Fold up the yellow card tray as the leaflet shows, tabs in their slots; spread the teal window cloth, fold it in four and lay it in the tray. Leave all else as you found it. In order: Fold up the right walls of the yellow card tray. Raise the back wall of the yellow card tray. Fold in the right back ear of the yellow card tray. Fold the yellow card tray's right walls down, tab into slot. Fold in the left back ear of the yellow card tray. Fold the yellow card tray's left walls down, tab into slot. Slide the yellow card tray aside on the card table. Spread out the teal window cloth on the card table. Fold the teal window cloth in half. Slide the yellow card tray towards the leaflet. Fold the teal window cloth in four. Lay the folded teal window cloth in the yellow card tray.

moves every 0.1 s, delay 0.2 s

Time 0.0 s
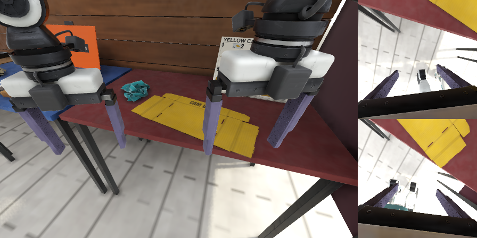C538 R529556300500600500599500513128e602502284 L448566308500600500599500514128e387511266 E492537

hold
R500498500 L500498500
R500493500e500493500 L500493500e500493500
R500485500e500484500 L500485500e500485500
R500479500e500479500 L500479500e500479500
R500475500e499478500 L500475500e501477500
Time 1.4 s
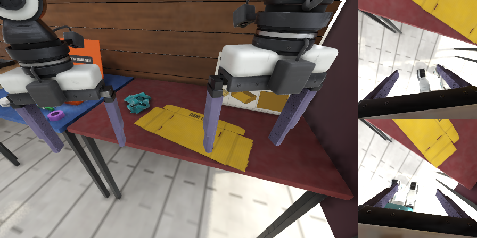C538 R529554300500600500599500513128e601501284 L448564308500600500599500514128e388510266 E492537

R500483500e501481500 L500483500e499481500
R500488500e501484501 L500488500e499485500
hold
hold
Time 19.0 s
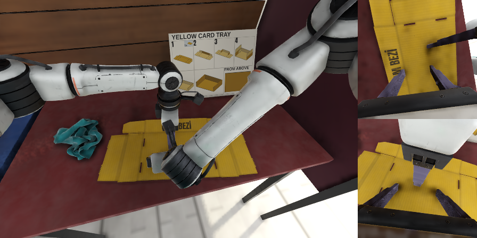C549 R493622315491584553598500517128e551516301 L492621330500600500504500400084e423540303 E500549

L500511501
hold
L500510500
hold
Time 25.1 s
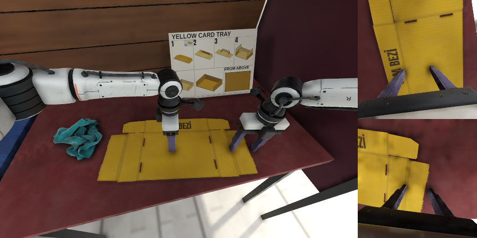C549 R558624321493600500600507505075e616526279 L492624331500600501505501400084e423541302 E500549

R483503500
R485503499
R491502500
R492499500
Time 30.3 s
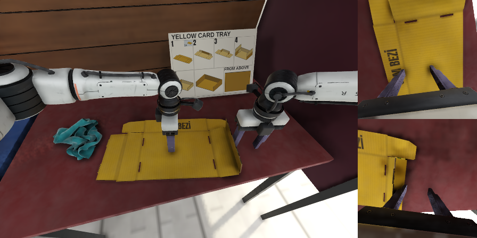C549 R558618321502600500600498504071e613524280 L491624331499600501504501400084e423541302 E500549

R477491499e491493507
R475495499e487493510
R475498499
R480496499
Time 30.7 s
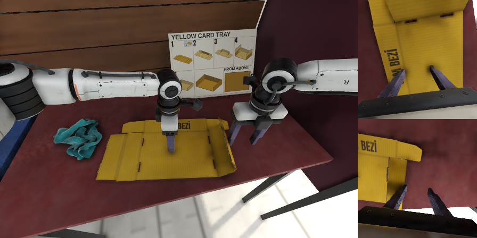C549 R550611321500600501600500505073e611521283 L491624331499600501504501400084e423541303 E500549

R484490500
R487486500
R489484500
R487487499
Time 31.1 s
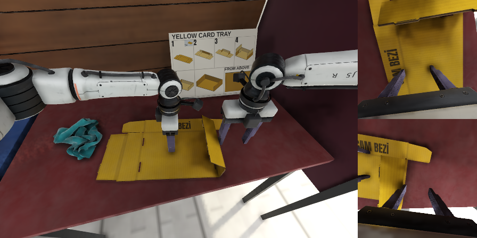C549 R544608320501600500600499505074e606519286 L491624331500600501504501400084e423541302 E500549

R485493497
R483499494
R482504492
R483510490
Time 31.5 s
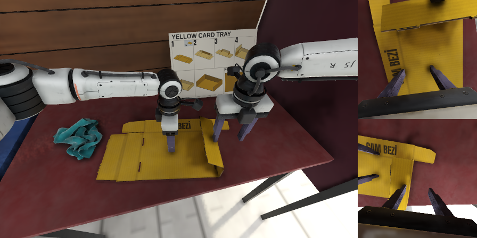C549 R537604318500600500600500505075e603517288 L491624331500600501504501400084e423541302 E500549

R486514488
R490518488
R494520489
R498523490e496506504
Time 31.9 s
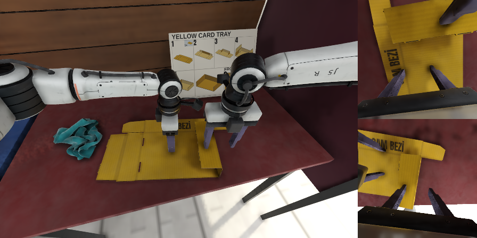C549 R530609314500600501600500505075e599518291 L491624331500600501504501400084e424541302 E500549

R500525492
R501528496
R503527500
R502517501
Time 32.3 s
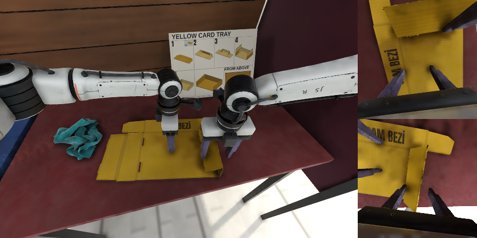C549 R530619310500600500600500505075e597522293 L491624331500600501504501400084e423541302 E500549

R500506501
hold
hold
hold
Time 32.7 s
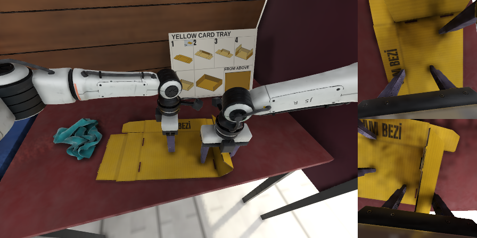C549 R530623310500600500600500505075e597525294 L491624331500600501505501400084e423541302 E500549

hold
R500500502
hold
R500501502
R500501502
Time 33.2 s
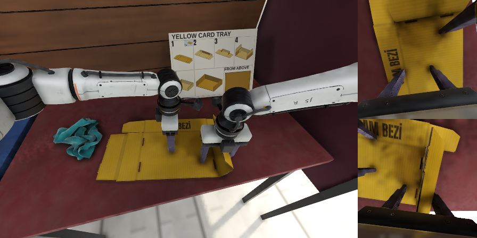C549 R530623310500600500600500505075e597525294 L491624331500600501505501400084e423541302 E500549

hold
hold
R502501501500500500460
R503501501500500500460
R502501501500500500460
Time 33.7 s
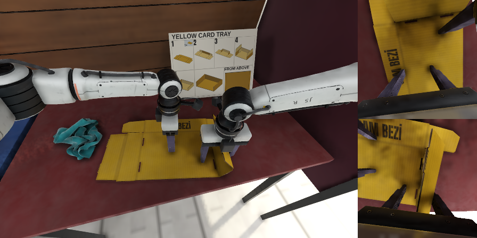C549 R530623310500600500600500505075e597525293 L491624331500600501505501400084e423541302 E500549

hold
R500501500499500500460
R499502500499500500490 L502507500
R499502500500500500490 L502488500
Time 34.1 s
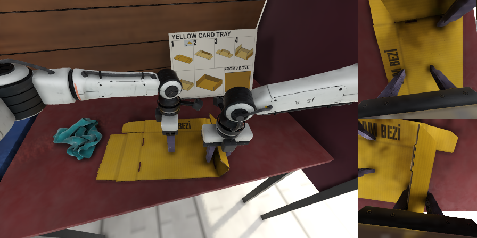C549 R531623311500600500600500505024e597525293 L491624331500600501505501400084e423541302 E500549

L502466500
L501451500e495473499
R500500500 L500452499e498473499
L500471500
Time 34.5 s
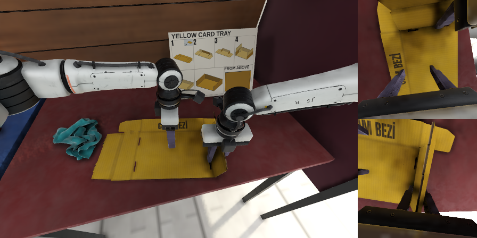C549 R530623310500600500600500505021e597525293 L492611330500600502504502400084e422535302 E500549

L500492500
hold
hold
hold
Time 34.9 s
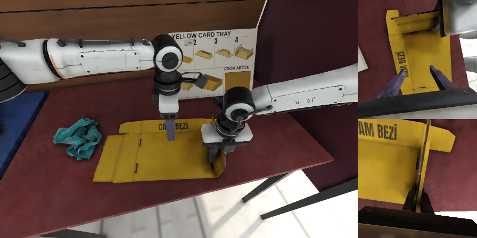C549 R530623310499600500600501505015e597525293 L492604330500600502505502400084e422530302 E500549

L500500500
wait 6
L512499501498487497460
L523497501496474494460
L528496502496469492460
L528496503496469492500e508502501
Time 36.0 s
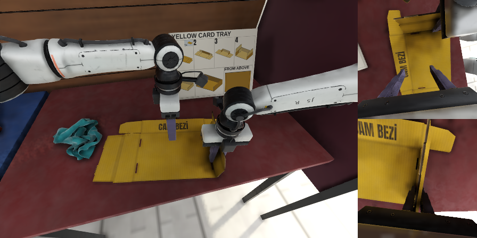C549 R530623310499600500600501505015e597525293 L497603330504600500524498403084e424531302 E500549

L527496503496470492500e508499501
L527496504496469492460
L527496504496469492460
L527498503496470493460
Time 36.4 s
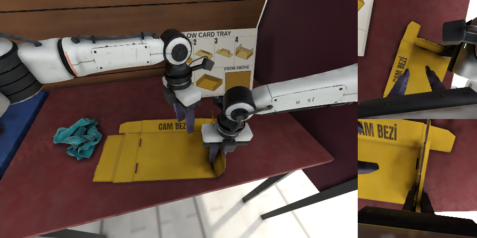C549 R530623310499600500600501505015e597525293 L509601332517599499565488425044e428532303 E500549

L525500503496471495464
L523502502495472497500
L522503502494473498500
L521505502493474499500e520498500
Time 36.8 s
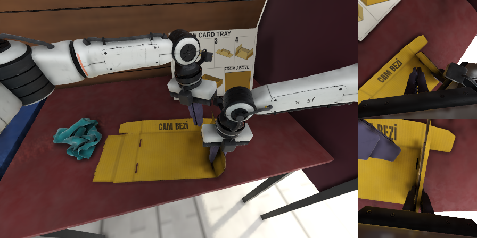C549 R531623310499600500600501505015e597525293 L520601333524597501590478462000e434533303 E500549

L520506501494475500500e521500500
L518507501495478500500e517504499
L511513501497486499500e511506500
L505517501499494499500
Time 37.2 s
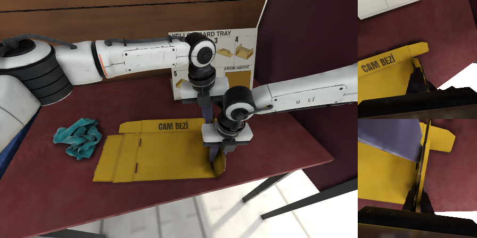C549 R531624310500600500600500505016e597525293 L528603333524597501597476496000e443535303 E500549

L501518500
L500516499
L499509500
L500505500
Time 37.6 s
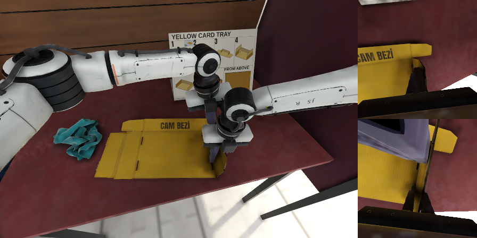C549 R531624310499600500600501505016e598525293 L529609334525597502597475506000e444538303 E500549

hold
hold
R500500500500499499492
R500500500500499499492
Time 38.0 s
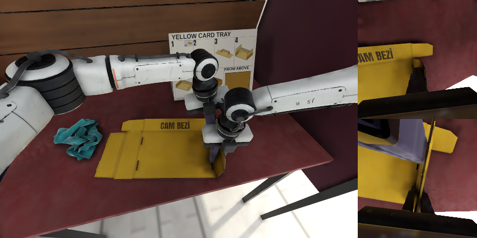C549 R531624310499600500600501505016e598525293 L529611334525597501597475506000e443538303 E500549

R501500500500499499492
hold
hold
hold
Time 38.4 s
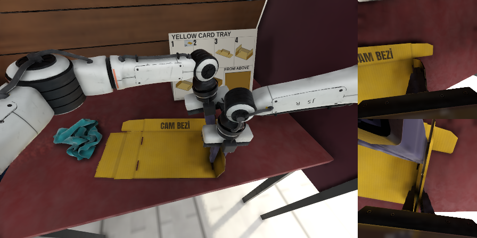C549 R531624310499600500600501505007e598525293 L529611334525597502597475506000e443538303 E500549

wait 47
L500507500
L499512500
L500511500
hold
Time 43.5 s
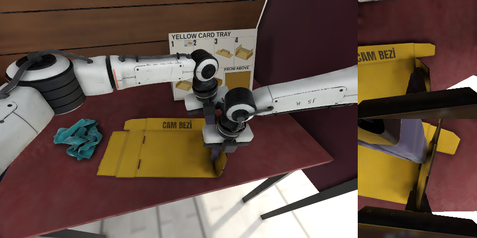C549 R531624310499600500600501505007e598525293 L529612334525597502597475506000e443539303 E500549

hold
hold
R500501500500500499515
hold
hold
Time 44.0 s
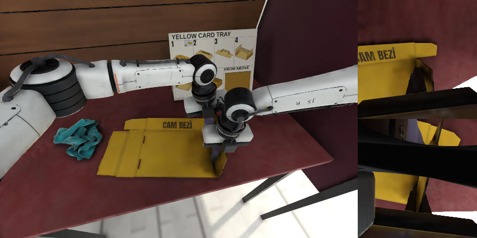C549 R531624310500600500600500505007e597525293 L529614334525597501597475506000e443540303 E500549

hold
R501500501500500500500
hold
hold
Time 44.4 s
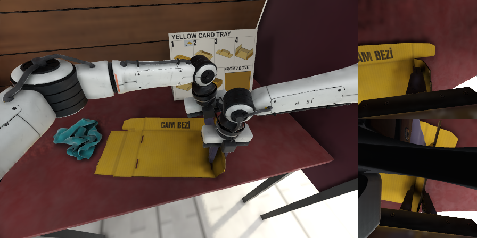C549 R531624310500600500600500505022e597525293 L529614334525597501597475505000e443540303 E500549

hold
hold
hold
R500500499
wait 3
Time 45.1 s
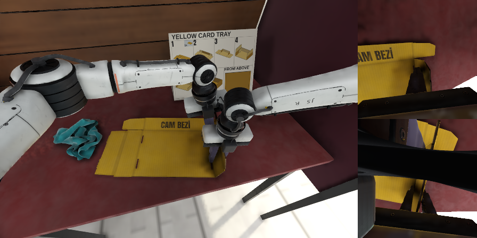C549 R531624310500600500600500505022e597525293 L529614334525597502597475505000e443540303 E500549

R500499500500500500540 L490494500500500500540
R500497500500500500540 L481488500500501500540
R500496499500500499540 L478486501500503500540
R500495499500500499540 L478488502500506501540
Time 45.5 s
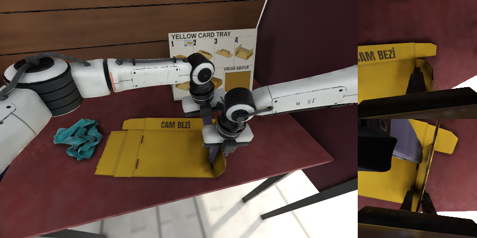C549 R531623310500600500600500505022e598525293 L525611334525597502597475505000e439539303 E500549

R500493500500500500540e499498499 L477488506502514503540e489489500
R500490500500500500540e501495498 L477488510503522505540
R500488500500500500540e501493498 L476488513504527506540
R500487500500500500540e503492497 L477489514505531506527
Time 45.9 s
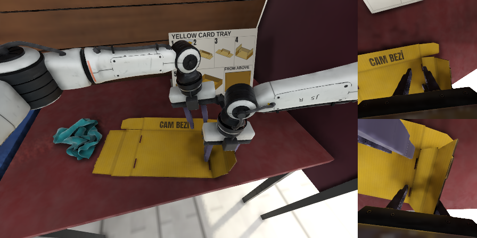C549 R531620310500600500600500505062e598522292 L514605336521598500597479484057e433534303 E500549

R500486500499500500540e502493497 L478491514505532506500
R500483500500500500534e503491496 L479491514504531506500
R500478500500500500500 L480493515503532505500
R500472500 L481495515502534504500
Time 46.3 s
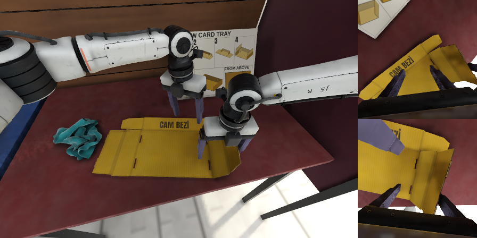C549 R531613310500600500600500505128e599519290 L504601343512599499580489440084e433531303 E500549

R500468501 L482498516502534504500
R500465500 L483500516501533503500
R500464500 L483500516500533503500
R498466500500500500500e500483493 L484499515501532503500
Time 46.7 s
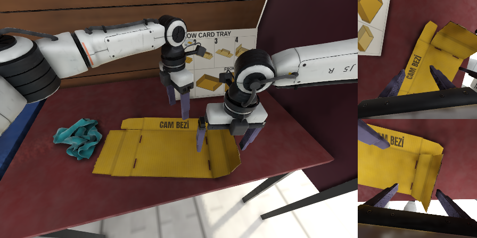C549 R531599310500600500600500505128e601513287 L496600350506600496540494409084e435532303 E500549

R489473501503500500500e492483498 L488500512501526503500
R477480502507501500500e482483504 L491501509501519502500
R462490504511502500500e469482510 L495503504500510501500
R451497506515503500500 L497504500
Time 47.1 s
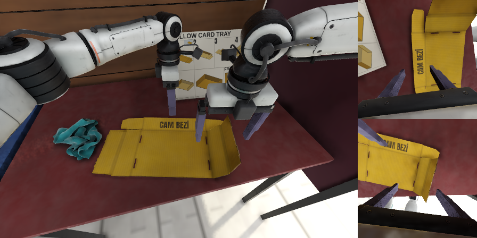C549 R524586311500600508600500504128e597506287 L490600355500600495500495400084e439532303 E500549

R447501506516503500500 L499504499
R449504506516503501500 L500504499501500500500
R457514506516502501500 L501505497
R465526506516501501500 L500506497
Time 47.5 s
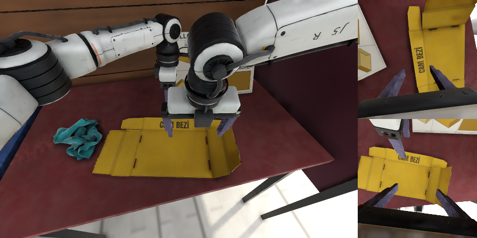C549 R502588313501595531600499499128e575499293 L490602354500600496499496400084e439533303 E500549

R471537507516500501500 L500507497
R476540507515499501500 L500506497
R486526504509499501500 L500504498
R496509501
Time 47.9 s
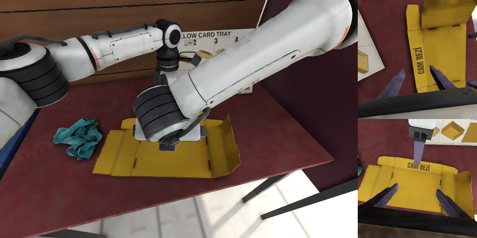C549 R491601316501587550600499499128e552503296 L490604353500600495499495400084e437534303 E500549

hold
hold
hold
hold
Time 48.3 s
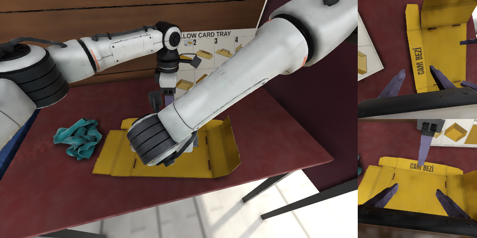C549 R490603316500585552600500499128e550505297 L490604353500600496499496400084e437535303 E500549

R495517501 L492512499499500500500e494503500
R488534502500501500500e476521505 L483525498498501500500e487509500
R486539501 L481531498
R488534500 L484529498499501500500
R493525500500500500500 L491522497
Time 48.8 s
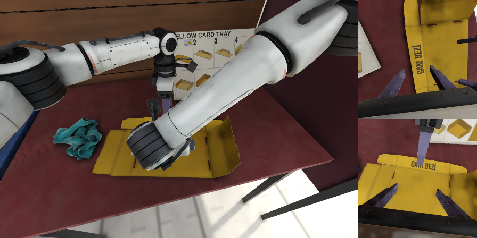C549 R486615316501585552600500498128e543512298 L485613352500600494498494400084e433538303 E500549

R498516500e498518504 L496517498
R500512500e504518505 L500516498
R500511500e503516504 L501515498
R501512500 L500509497
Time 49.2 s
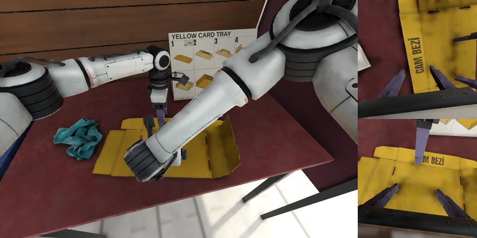C549 R484623317501585553600500498128e540520300 L482621352500600493498493400084e431543303 E500549

L499504495
R501512500 L499501491
L499501488
L499501491
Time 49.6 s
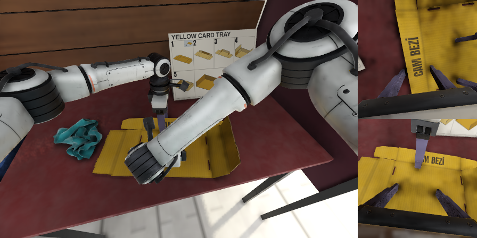C549 R484623317501584554600500498128e540522301 L482624350500600494498494400084e428544303 E500549

L500500494498500500500
L500495493
L500490491
L499488488e494490500
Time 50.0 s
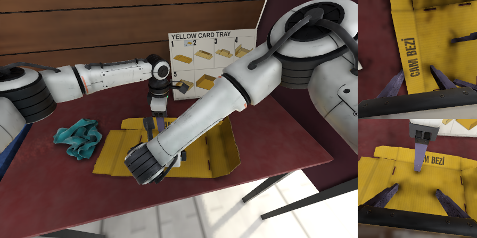C549 R483623317501584554600500498128e540522301 L482623347500600495498495400086e426543303 E500549

L499488487
L499489485
L499490484
L499493482
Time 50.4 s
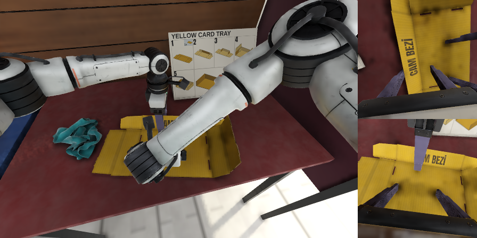C549 R483622317501584554600500498128e540521301 L482616344500600496498496400086e422538302 E500549

L499495481
L499500480498500500500
L499505481499500500500
L499513484500500500500
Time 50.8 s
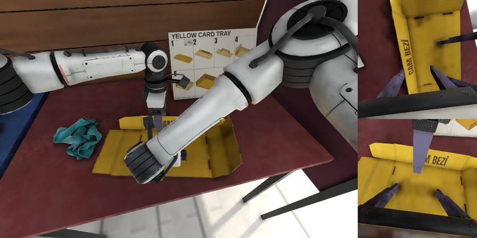C549 R483622317501585553600500497128e540521301 L482612339500600496498496400086e418536301 E500549

L499521488501500500500
L500524492501500500500
L500523495500500500500
L499523497500500500500
